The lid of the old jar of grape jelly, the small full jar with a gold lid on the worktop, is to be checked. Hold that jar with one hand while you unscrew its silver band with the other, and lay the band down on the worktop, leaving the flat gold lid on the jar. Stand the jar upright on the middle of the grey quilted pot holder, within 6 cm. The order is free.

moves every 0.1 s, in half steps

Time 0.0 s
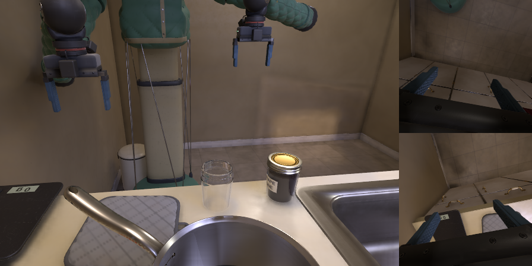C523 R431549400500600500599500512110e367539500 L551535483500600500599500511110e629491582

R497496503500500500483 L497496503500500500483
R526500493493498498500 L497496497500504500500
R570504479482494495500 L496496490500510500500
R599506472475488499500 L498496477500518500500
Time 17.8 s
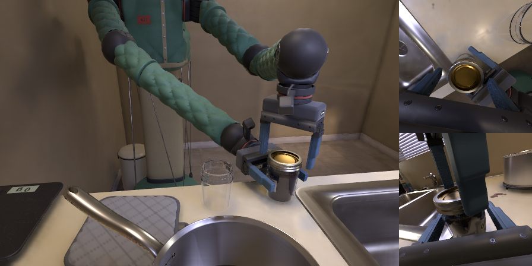C523 R552580364541507409409500458082e434516477 L550569370500600500426500567093e557528497

hold
R498496504500500500460 L497496503500500500460
R498496504500500500460 L497496503500500500460
R496496504500500500460 L497496503500500500460
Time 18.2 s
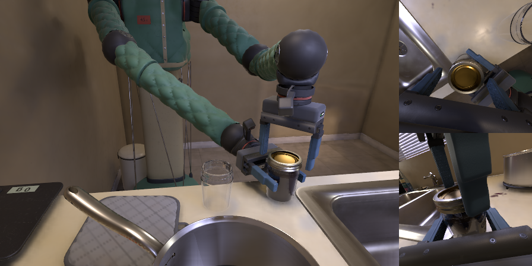C523 R552580364541507409409500458065e435516478 L550569370500600500426500567093e557528497

R496494504499500499490
R496494504499500499490 L497496503500500500460
R496494504500500500490 L497496503500500500490
L497496503500500500490
L497496503500500500490
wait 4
L498488504
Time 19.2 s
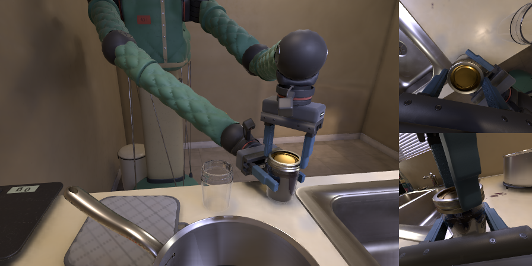C523 R552580364542507409409500458065e434516477 L549569370500600500426500567071e557528497

L498480504
R496492504 L497466503
R496490504 L497452503
R496484504 L497444503
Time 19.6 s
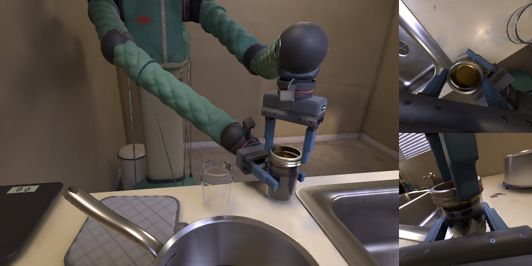C523 R552580364541507409409500458065e434515477 L550564370500600500426500567071e558527497

R497472503 L496458504
R497476503 L497468503
R497480503 L497478503
L497490503
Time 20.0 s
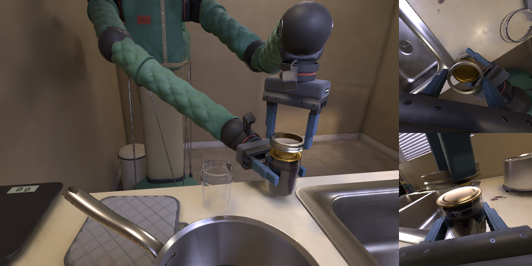C523 R552576364541507409409500458065e432513476 L550558370500600500426500567071e558524496

hold
R498494504
hold
hold
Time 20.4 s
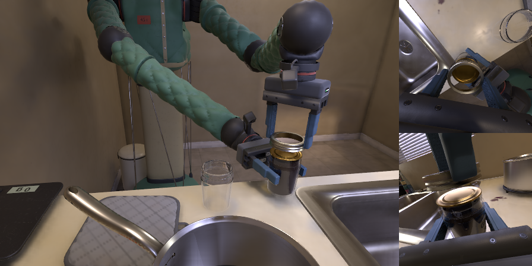C523 R552576364541507409409500458065e432513476 L550558370500600500426500567071e558524496

hold
R488494511499502499500 L497494503
R479496522499504499500 L497492503
R460498534500510500500 L494490503
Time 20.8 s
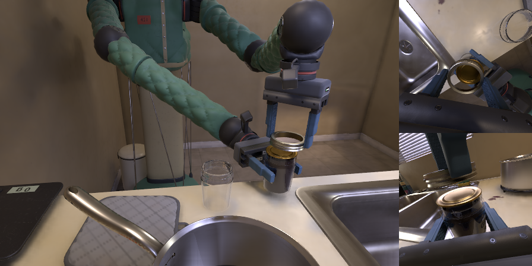C523 R549576367539507408408500460065e430513474 L550557370500600500426500567071e558524496

R441498545500514500500e468504489 L494490503
R421496550500516500500e450500483 L491494502e480476481
R409494548500518500500e441502483 L490498501
R399492538499518499500e438504486 L489502499
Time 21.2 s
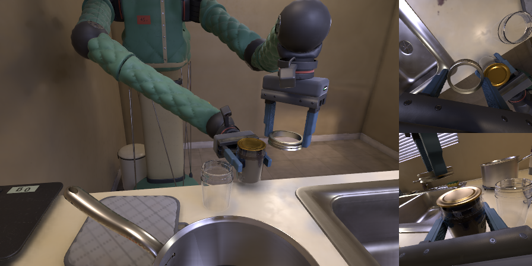C523 R533576377528507404404500472065e415509469 L548557370500600500426500567071e558523496

R394492529497518500500e440504487 L487510501
R393490513499518501500e442504490 L487516501
R392490503500518500500e439508493 L487522501
R390488489499516499500e445504493 L486526499
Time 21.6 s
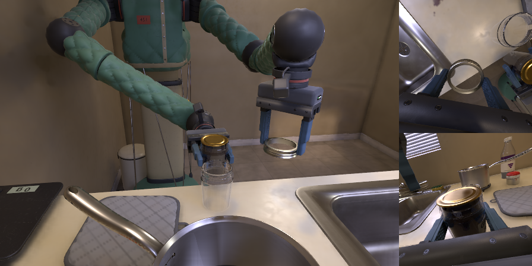C523 R510575379516507402401500484065e398507465 L546562369500600500426500567071e557525495

R391488475499516499500 L486530499
R397486461500516500500 L486532499
R400488450500518500500 L489536499
R411488441500516500500e482508501 L489540499
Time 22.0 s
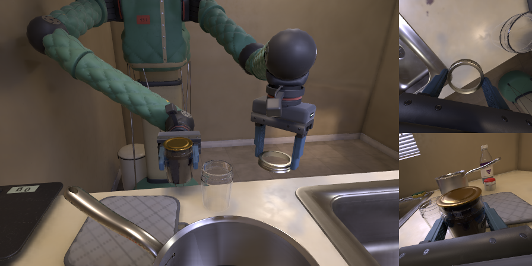C523 R489573370504507400400500496065e384505464 L544570368500600500426500567071e554527495

R418492431500514500500e497508500 L490544501
R427494423500514500500 L491548502
R436498418500514500500 L491550502
R446502414500514500500 L491552502
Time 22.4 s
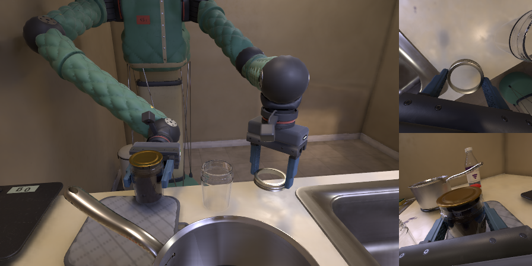C523 R474574353494507400400500506065e382505464 L542581368500600500426500567071e551531496

R456506419500516500500 L494550503
R469508439499514499500 L496544504
R482508462499510499500 L496532504
R492508485500506500500e556530511 L497518506
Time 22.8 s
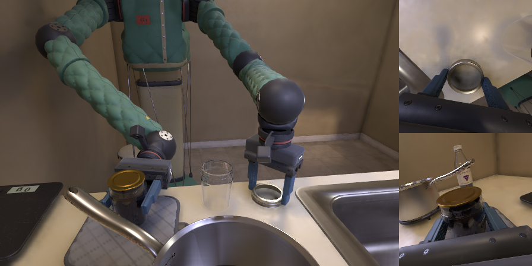C523 R469577340485507401401500515065e389511466 L542591368500600500426500567071e549534496

R494502497 L498506504
R497498503
hold
L497500503
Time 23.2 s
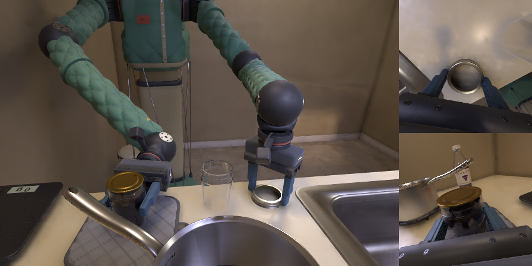C523 R468577340484507402401500516065e391511466 L542591368500600500426500567071e548534496

hold
R500500500500500500533 L497500503500500500523
hold
hold
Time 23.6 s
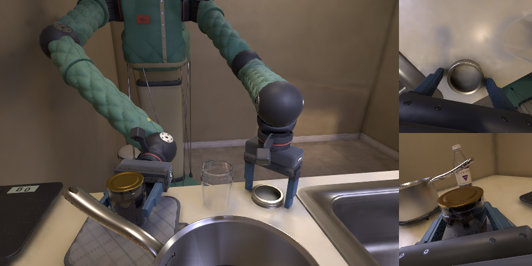C523 R469578340484507402401500516084e391511466 L542592368500600500426500567094e548534496

L500496503
L498492504
R497492506
R497494508 L497492506
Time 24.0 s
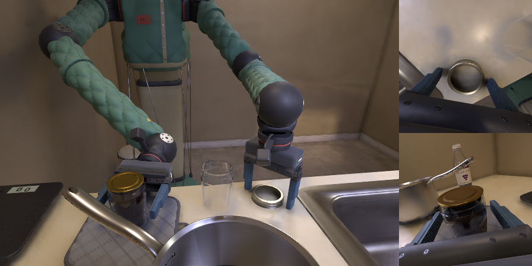C523 R469578340484507402401500516098e391511466 L542592368500600500426500567094e548534496

R499494517 L498486504
R501492531 L497476503
R507484558 L497454500
R510478580e485494498 L497432503
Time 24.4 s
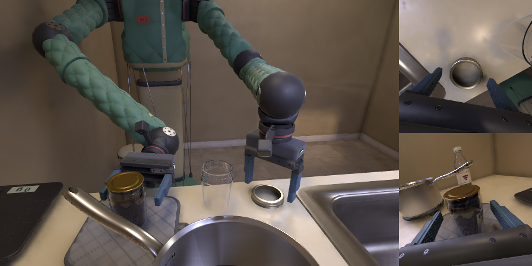C523 R470576349484507402401500516098e387510465 L542585368500600500426500567094e549533496

R511466587e483486496 L498418504e493454474
R512458584e486486497 L497418503e490452474
R509460560 L497432503e481456474
R504472537 L497454503
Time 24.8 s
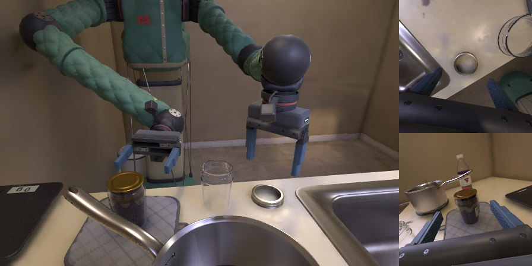C523 R473568364484507401401500516098e380503464 L542570368500600500426500567094e553528495

R499484514 L499480501
hold
hold
R497496503
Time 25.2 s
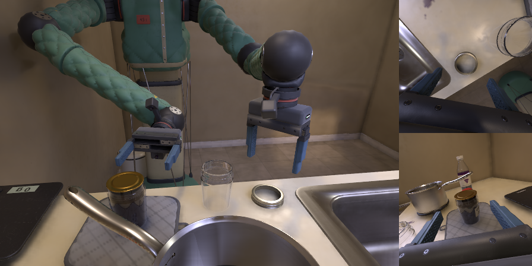C523 R473568365484507402401500516098e379503464 L542569367500600500426500567094e553527495

L497494506
hold
hold
hold
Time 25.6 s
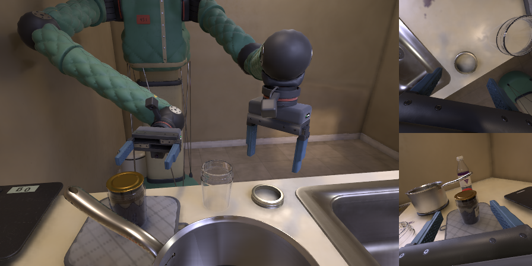C523 R473568365484507402401500516098e379502464 L542569368500600500426500567094e553527495

hold
hold
hold
hold
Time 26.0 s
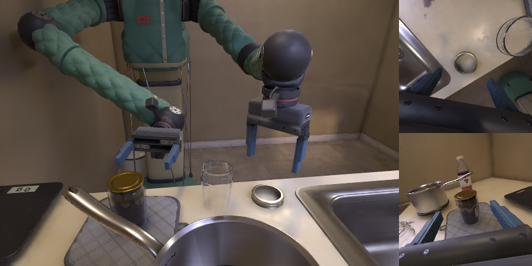C523 R473568365484507402401500516098e379502464 L542569368500600500426500567094e553527495

hold
hold
